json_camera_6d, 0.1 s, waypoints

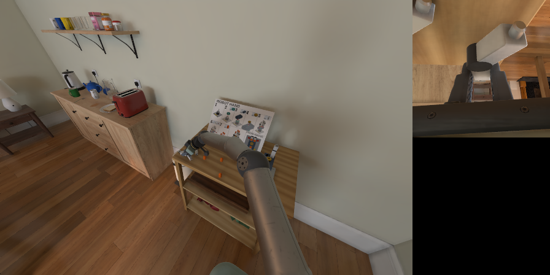R -144 101 904, -61 46 65, -31 61 -72, 20. Base. Camera 1485, 0 -78 -63
{"arm": {"position": [-0.144, 0.101, 0.904], "rotation": [0.730, 0.644, 0.228, -0.315, 0.614, -0.724], "gripper": 0.020}, "base": [0.000, 0.000, 0.000]}

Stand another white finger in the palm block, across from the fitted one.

{"arm": {"position": [-0.116, 0.079, 0.875], "rotation": [0.778, 0.508, 0.370, -0.176, 0.741, -0.648], "gripper": 0.000}, "base": [0.000, 0.000, 0.000]}
